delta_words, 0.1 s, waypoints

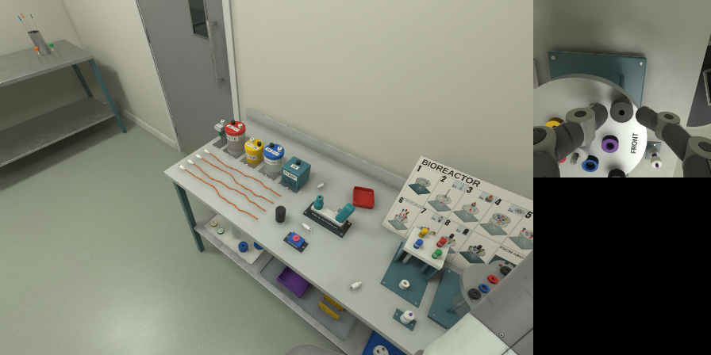R 643 698 195, 0 100 0, -62 0 -78, 30, tips 0 -28 176, 30 126 156, 0 25 178, -30 126 155. Base. Camera 878, 0 72 70, 100 0 0

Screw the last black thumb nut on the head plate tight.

R right 1 up 2 near 1 ccw 40 open 4t500500500i500499501m500502500r500499501 B501500500
